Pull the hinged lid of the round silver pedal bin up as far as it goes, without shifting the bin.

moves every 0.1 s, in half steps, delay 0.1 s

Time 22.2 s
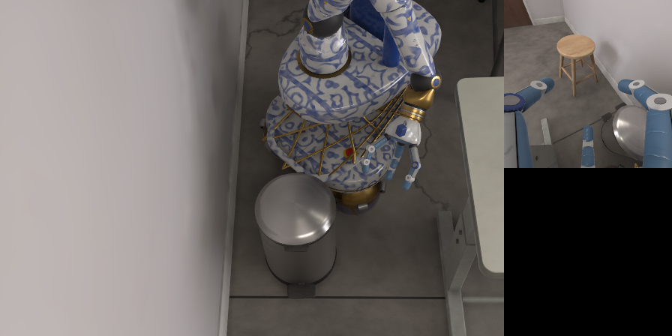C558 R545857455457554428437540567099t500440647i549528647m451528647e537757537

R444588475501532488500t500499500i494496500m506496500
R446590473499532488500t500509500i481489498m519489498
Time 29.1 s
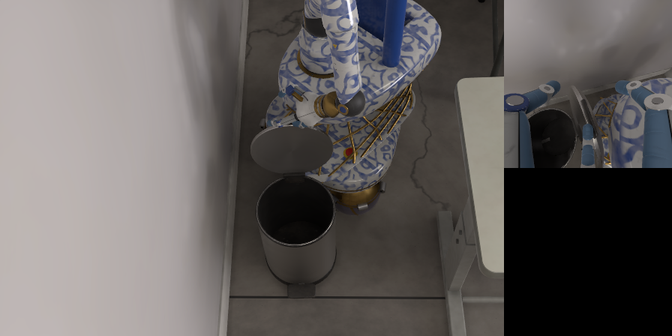C558 R483869518430562536562527573089t500447647i545526647m455526647e518757529

R501498508500502500500
R501500508502502500500
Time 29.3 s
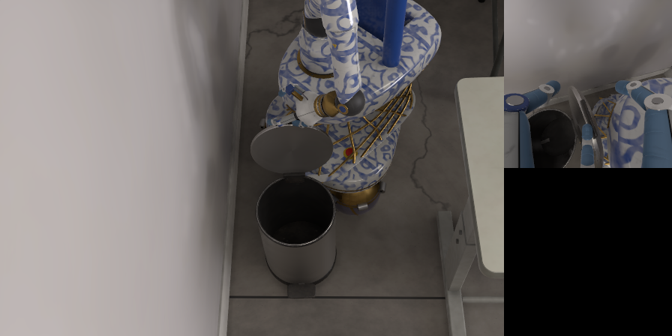C558 R483869519431562536563528573089t500447647i545526647m454525647e518757529

R500500500500500500500m501503500
hold
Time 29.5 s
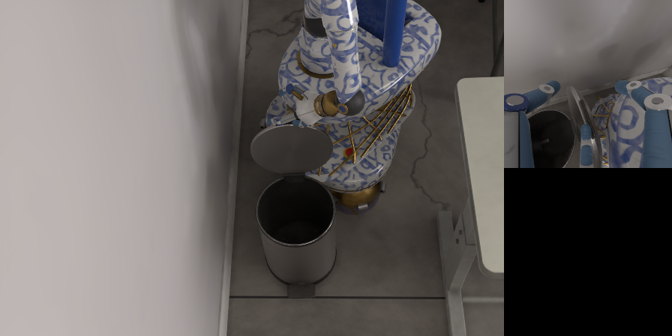C558 R483869519431562537563527572089t500447647i545526647m453523647e518757529

Rm502504500
hold
Rm502504500
Rm502504500
Rt500499500i502501500m501505499
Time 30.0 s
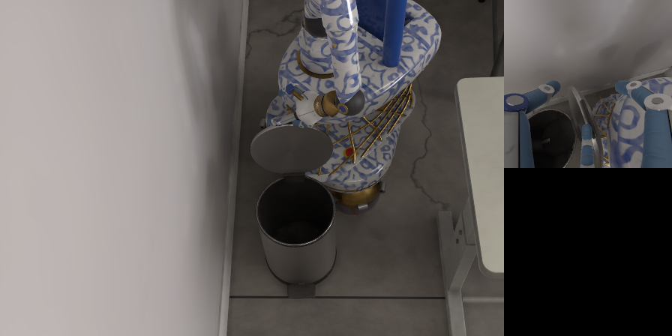C558 R483869519431562536563528572089t500447647i545526647m454525647e518757529

R505492492502500500500t500493500i506504500m495508499
R517480479t500487500i511506500m489512499
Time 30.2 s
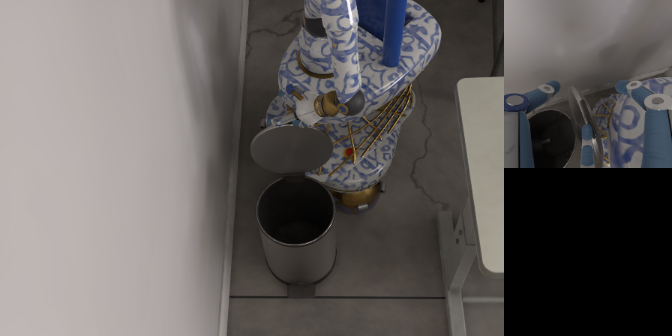C558 R483869519431562537563528572091t500447647i546527647m453526647e518757529

R528468462t500483499i514508499m483511499
R537460450t500482500i516509500m484507500
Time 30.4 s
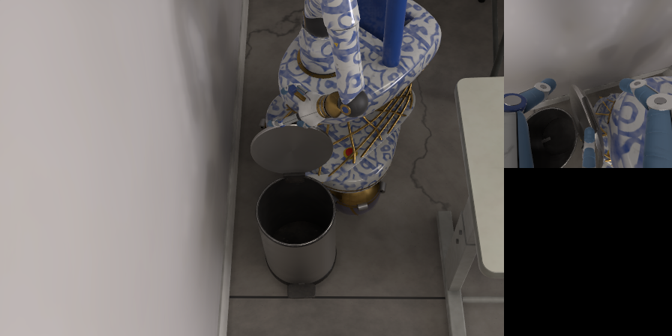C558 R485866516431562537563527573108t500438647i553530647m447534646e518756530

R544452439t500485500i516509499m485505500
R548444433t500492501
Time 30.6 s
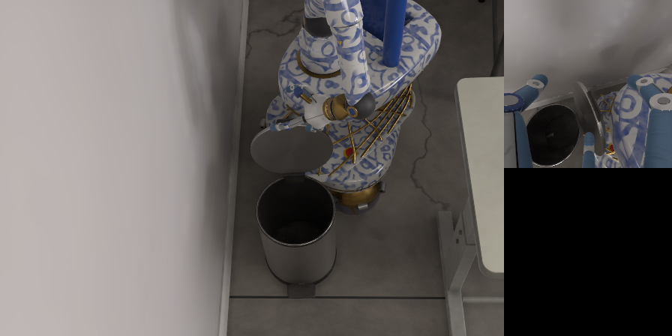C558 R490862510431562537563527573132t500426647i563536647m436539646e519756531

R546446437t500494500
R541454445i501501500
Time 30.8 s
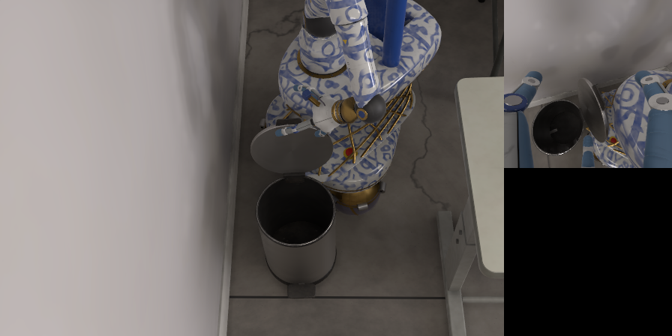C558 R495855503431562537563527573142t500421647i571540646m429541646e520756531

R531466456
R524474468
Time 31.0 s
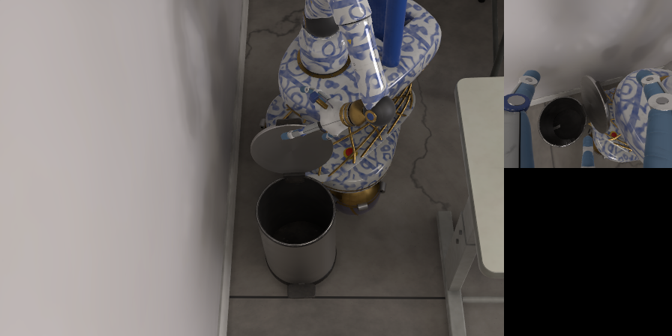C558 R499851497431562537563527573142t500418647i571541646m429541646e521756530

R513484481
hold
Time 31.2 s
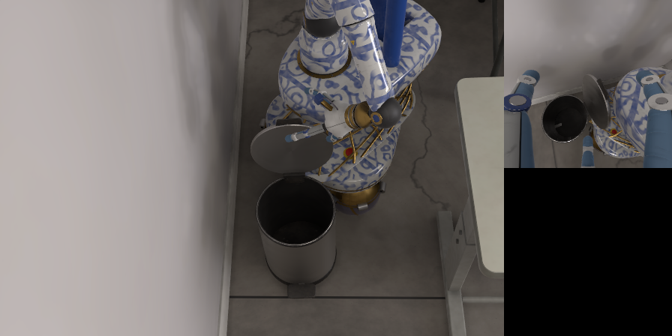C558 R501848494431562537563527573142t500417647i571541646m429541646e521757529

hold
hold
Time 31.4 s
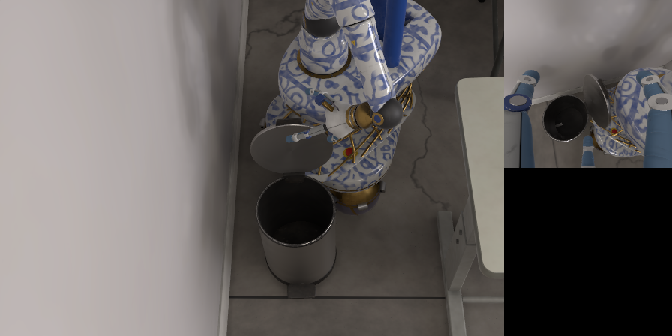C558 R501848494431562537563527573142t500417647i571541646m429541646e521757529

hold
hold
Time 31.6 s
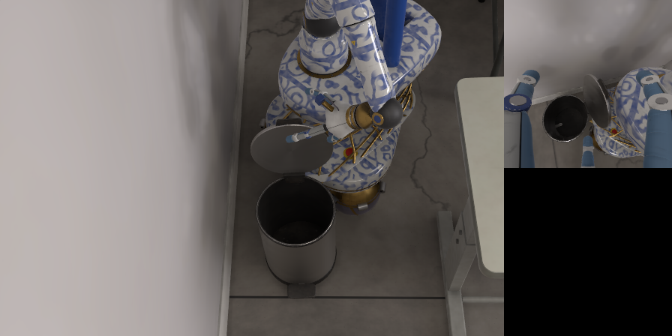C558 R501848494431562537563527573142t500417647i571541646m429541646e521757529

hold
hold
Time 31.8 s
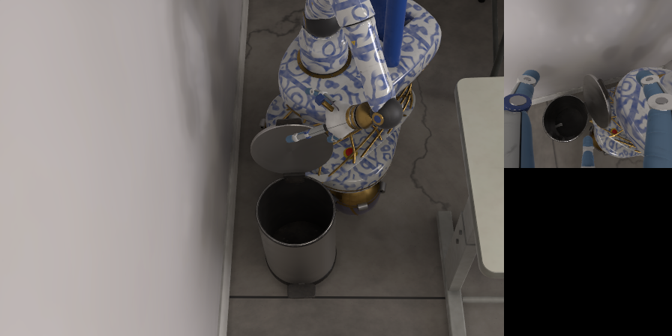C558 R501848494431562537563527573142t500417647i571541646m429541646e522757529

hold
hold
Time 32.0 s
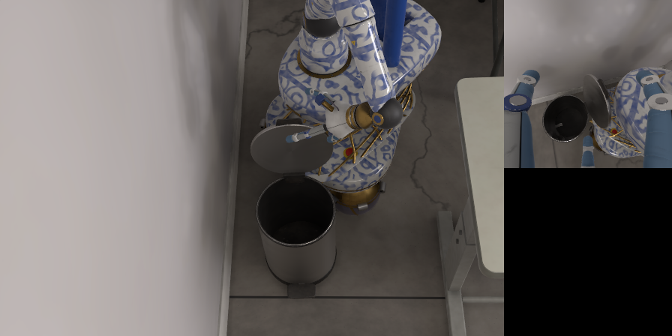C558 R501848494431562537563527573142t500417647i571541646m429541646e522757529

done
